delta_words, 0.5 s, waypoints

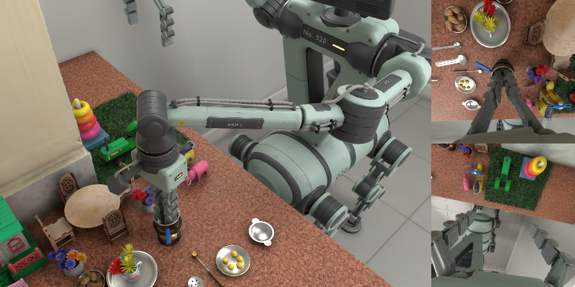R -140 412 775, 0 100 0, -66 0 75, 116. L -92 614 451, 0 100 0, -78 0 62, 7. Camera 691, 0 69 72, 100 0 0

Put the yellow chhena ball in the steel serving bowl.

R right 0 L right 2 up 32 near 1 tipnear 1 open 1
